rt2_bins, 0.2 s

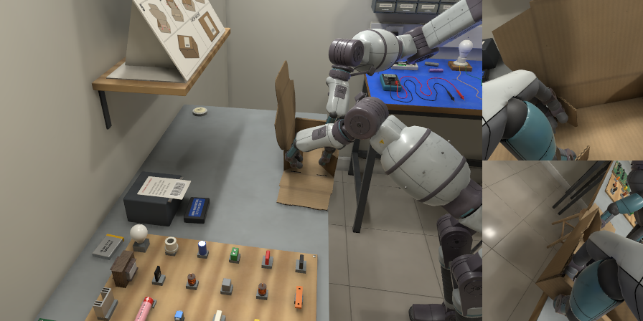R 542 -130 838, 23 -17 -96, 1 98 -18, 4, tips 22 48 151, 29 73 154, 6 71 153. L 592 60 843, -1 -41 -91, -100 -3 3, 44, tips 20 -26 153, 30 -90 155, 6 -90 155. Base. Camera 626 1035 1467, 14 -82 -55, -99 -17 -1

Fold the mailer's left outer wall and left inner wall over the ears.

0 128 128 128 128 128 128 255 128 128 128 128 128 128 128 128 128 128 126 128 128 129 126 117 129 135 128 128 122 128 128 123 128 128 128 128
